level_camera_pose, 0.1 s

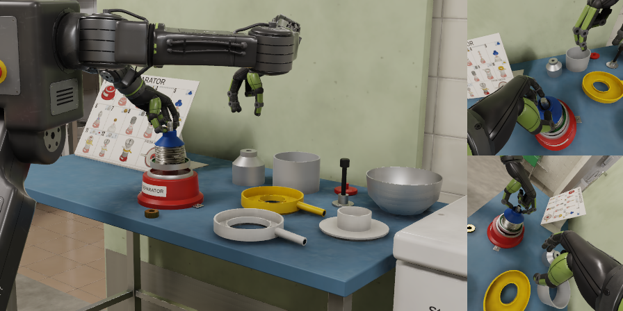R 35 283 1773, 0 100 -1, -68 0 73, 59, tips 15 10 124, 24 84 125, 7 84 125, -10 40 66, -21 39 59. L -155 347 1780, 38 91 -17, -41 0 -91, 20, tips 17 -22 107, 17 -69 108, 7 -45 65, -10 -42 57, -22 -41 53. Base. Camera 524, 0 22 98, 100 -1 0
R509571693500600499432500573059t500500500i500500500m500500500r500500500l500500500 L461587695538591483459500409020t500500500i500500500m500500500r500500500l500500500 B500500500

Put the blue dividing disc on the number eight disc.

R509570696499600499439500579060t500499500i500501500 L461585695538591483459500409026t499503500i499495500m500501504r500502503l500500502
